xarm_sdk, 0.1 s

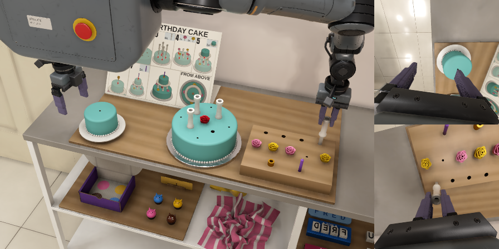R 402 -575 158, 0 0 -100, 2 100 0, 23. L 229 215 185, -1 -5 -100, 98 -22 0, 94. Base. Camera -750 -444 1054, 73 21 -65, 28 -96 1
right.set_servo_cartesian([401.9, -574.7, 158.4, -180.0, -0.1, 178.9])
right.set_gripper_position(211)
left.set_servo_cartesian([228.5, 214.5, 185.2, 179.9, 2.6, 77.5])
left.set_gripper_position(850)
base.move(0.0, 0.0, 0.0)

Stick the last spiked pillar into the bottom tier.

right.set_servo_cartesian([401.9, -574.7, 170.4, -180.0, -0.1, 178.9])
right.set_gripper_position(175)
base.move(0.1, 0.0, 0.0)
